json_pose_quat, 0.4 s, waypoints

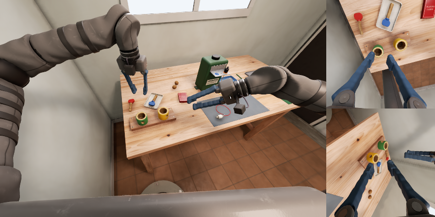R 423 -151 224, 20 78 -60, 0 61 79, 40. L 504 91 238, 6 -2 -100, -20 -98 1, 36. Camera 98 -3 573, 65 -3 -76, -4 -100 0
{"right": {"position": [0.423, -0.151, 0.224], "rotation": [0.091, 0.045, 0.893, 0.439], "gripper": 0.040}, "left": {"position": [0.504, 0.091, 0.238], "rotation": [0.007, 0.994, -0.100, 0.031], "gripper": 0.036}}

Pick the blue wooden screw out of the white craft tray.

{"right": {"position": [0.440, -0.108, 0.171], "rotation": [0.189, 0.179, 0.753, 0.604]}, "left": {"position": [0.621, 0.051, 0.144], "rotation": [0.009, 0.986, -0.157, 0.061]}}
